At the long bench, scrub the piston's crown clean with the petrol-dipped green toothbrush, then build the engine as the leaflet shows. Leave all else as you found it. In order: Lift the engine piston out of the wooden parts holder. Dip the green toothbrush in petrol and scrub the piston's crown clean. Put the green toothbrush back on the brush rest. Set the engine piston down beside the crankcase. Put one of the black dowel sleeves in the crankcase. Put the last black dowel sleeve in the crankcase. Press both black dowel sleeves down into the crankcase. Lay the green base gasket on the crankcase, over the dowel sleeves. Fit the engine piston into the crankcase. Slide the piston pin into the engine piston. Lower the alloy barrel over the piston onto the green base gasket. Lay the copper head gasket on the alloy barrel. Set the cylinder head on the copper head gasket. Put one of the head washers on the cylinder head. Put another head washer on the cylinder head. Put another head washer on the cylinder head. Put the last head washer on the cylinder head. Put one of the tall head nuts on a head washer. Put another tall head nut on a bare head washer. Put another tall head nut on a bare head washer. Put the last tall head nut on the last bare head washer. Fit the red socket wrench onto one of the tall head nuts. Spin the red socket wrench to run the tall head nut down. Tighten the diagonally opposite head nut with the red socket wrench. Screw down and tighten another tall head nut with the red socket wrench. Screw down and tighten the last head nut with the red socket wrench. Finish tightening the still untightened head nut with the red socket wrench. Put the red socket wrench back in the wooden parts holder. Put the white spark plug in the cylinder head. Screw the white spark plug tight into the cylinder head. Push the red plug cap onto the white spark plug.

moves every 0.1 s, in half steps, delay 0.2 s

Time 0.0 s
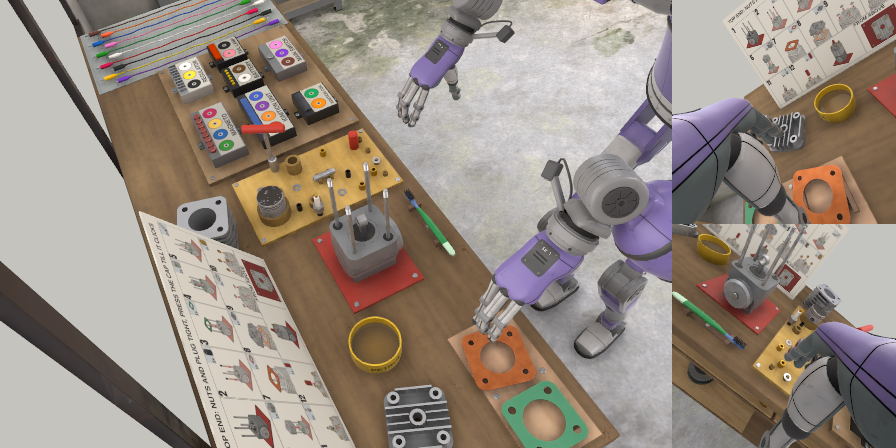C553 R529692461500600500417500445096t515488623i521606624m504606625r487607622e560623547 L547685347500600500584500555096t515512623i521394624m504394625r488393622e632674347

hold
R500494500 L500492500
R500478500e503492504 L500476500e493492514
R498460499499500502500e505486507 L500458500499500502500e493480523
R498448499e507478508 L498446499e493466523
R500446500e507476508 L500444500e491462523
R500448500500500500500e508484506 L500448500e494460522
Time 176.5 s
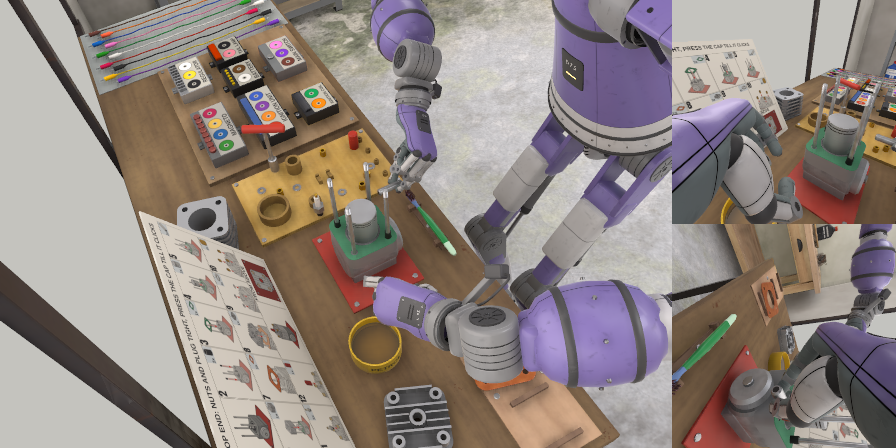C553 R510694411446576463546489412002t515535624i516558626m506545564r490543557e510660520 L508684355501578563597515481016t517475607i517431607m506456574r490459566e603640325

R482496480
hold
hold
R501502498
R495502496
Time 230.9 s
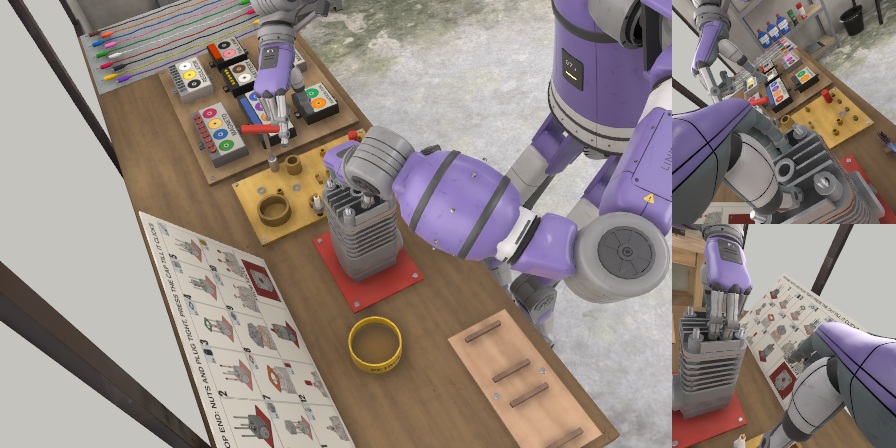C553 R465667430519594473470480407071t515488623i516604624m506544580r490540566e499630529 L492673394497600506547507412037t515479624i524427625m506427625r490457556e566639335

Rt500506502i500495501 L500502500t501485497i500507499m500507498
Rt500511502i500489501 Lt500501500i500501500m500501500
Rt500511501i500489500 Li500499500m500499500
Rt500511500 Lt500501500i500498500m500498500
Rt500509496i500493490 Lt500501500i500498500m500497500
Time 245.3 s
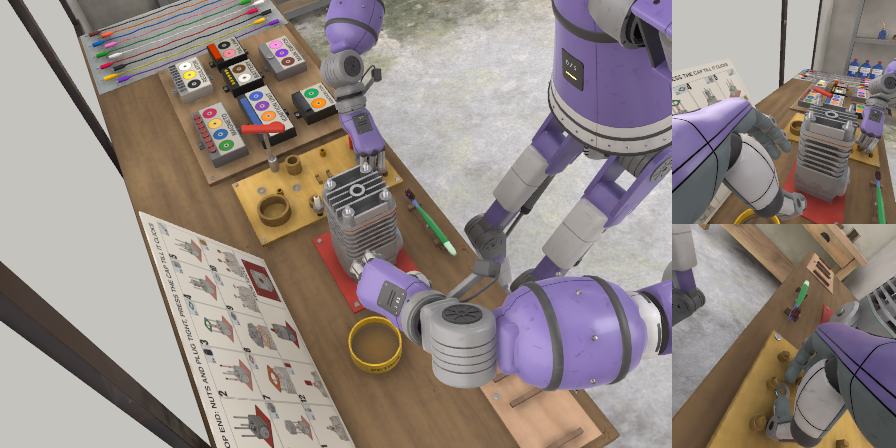C553 R494725453490599492545497411007t517531606i518563607m506544574r490540566e509641536 L506670352514578561591514462049t515485624i524422626m506421625r490459566e593638325

Rt500502500i500496500
Rt500499500i500499500
Rt500501499i500498499m500500498r500500498
Rt501502498i501497498m500500497r500500497
R499502502t501504499i501496499m500500497
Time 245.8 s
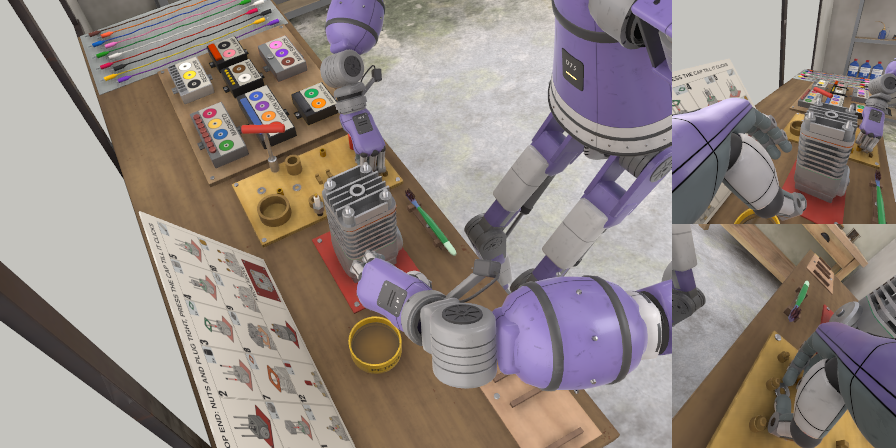C553 R494725452490599492545497411005t517532606i518560607m506544574r490540566e509641536 L506670352514578561591514462049t515485624i524422626m506421625r490459566e593638325

Rm500500497r500500497
Rt500503499m500500497r500500497
Rm500500497
Rm500500497r500501497
R499498502
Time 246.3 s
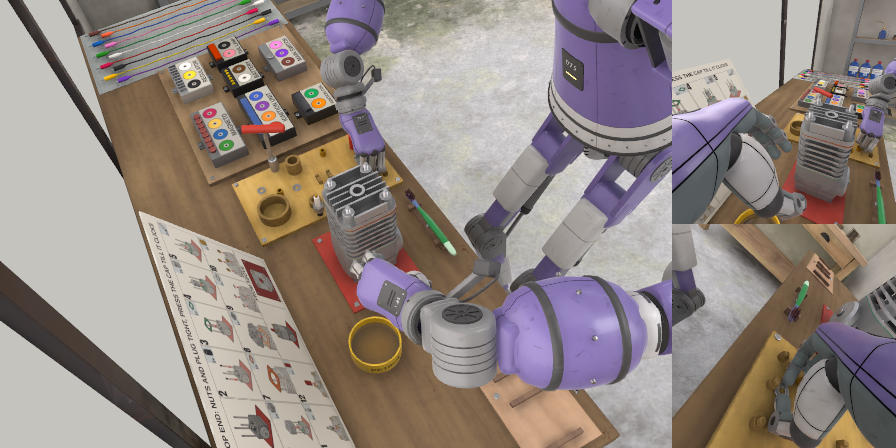C553 R494725452490599492545497411004t518532606i519560608m506544569r490540561e509641536 L506670352514578561591514462049t515485624i524422626m506421625r490459566e593638325

R499490502m500500497r500501498
R502480501
R505474498m500501498r500501498
R513466490500502500500
R524452479500506500500t500504498i500496498
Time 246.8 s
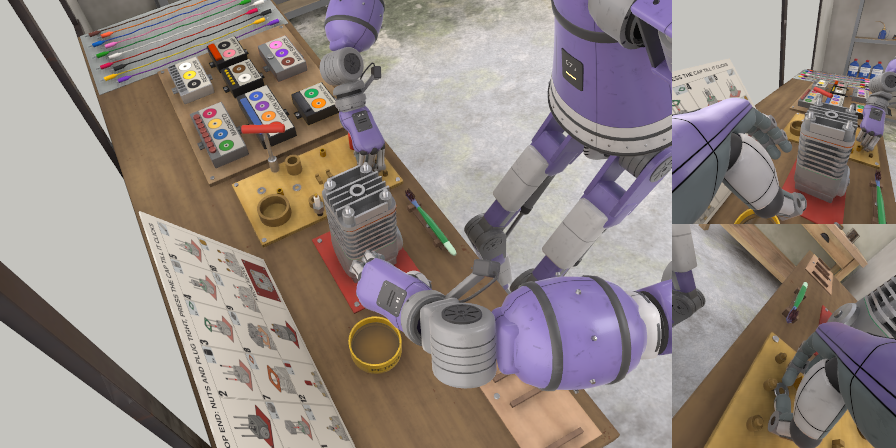C553 R494722453490599492545498411004t518532607i519560608m506544565r490541558e509639537 L506669352514578561591513462049t515485624i524422626m506421625r490459566e593638325

R534438464500508500500i500497499
R543426448500508500500t500500501i500500501m500499510r500498509
R545416432500510500500t500502502i500497502
R541416422501510498500t500503502
R532420418501510498500i500496501e459518446
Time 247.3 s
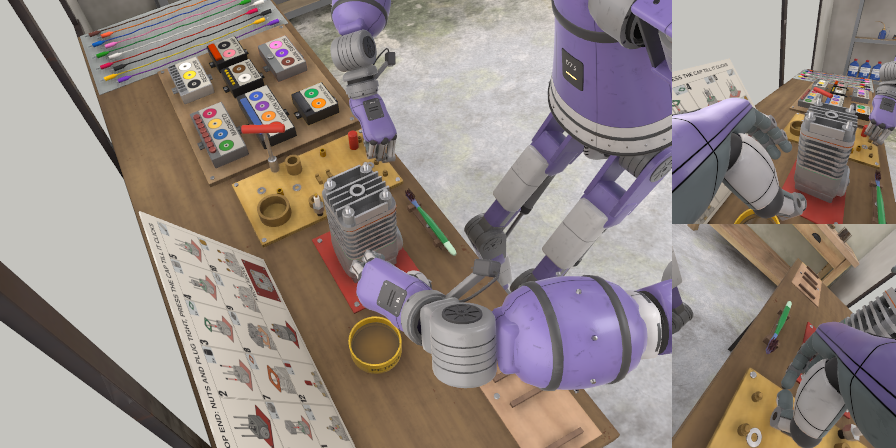C553 R503706444489599493540498408000t518536605i519555607m507543570r490540562e507637536 L506669352514578561591514462049t515485624i524422626m506421625r490459566e593638325

R517448444t499504500i500497500e470510457
R504482480t499505500
R501498498498502499500t500502498i501497498m500500499
Rt501502498i501496498m500500497r500500498
R500500500t501502498r500500497
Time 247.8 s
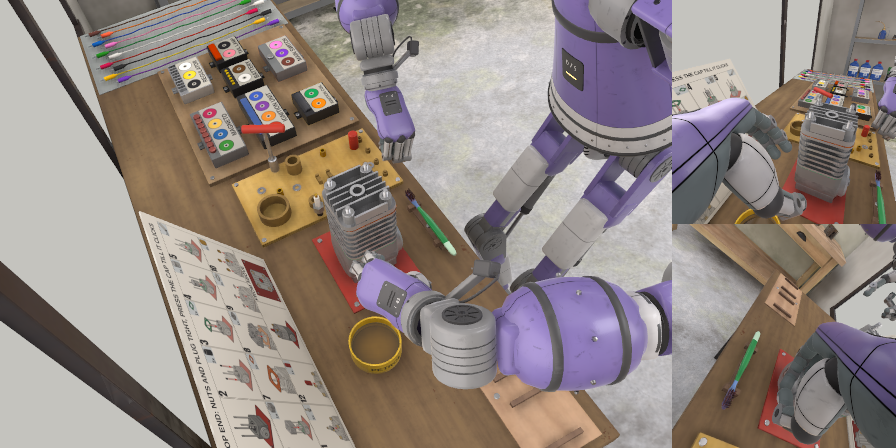C553 R508692430489599494535498406000t517541607i519552609m506543574r490540566e502639528 L506669352514578561591514462049t515485624i524422626m506421625r490459566e593638325

Rm500500498
R495506507t500501499i500500499m500500499
R489516515500498500500t500495500i499507499m500500501r500500501
R479528530501494498500t500489500i498514500m500500502r500500503
R466540546502492496500t500488502i498514500
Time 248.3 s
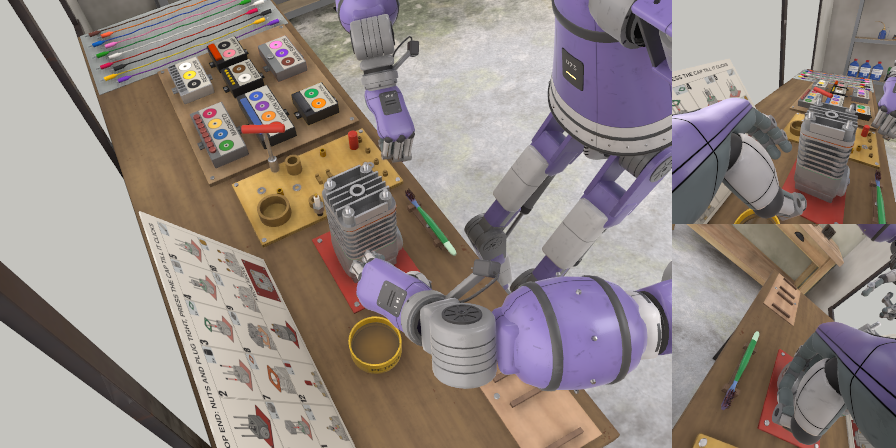C553 R508693431490599494534498406000t517540606i519552608m507544571r490540563e503639530 L506670352514578561591514462049t515485624i524422626m506421625r490459566e593638325

R454552559502488496500m500500502
R448562567502486496500t500496500
R449566566502488496500
R458562554501490498500
R471552538501490498500
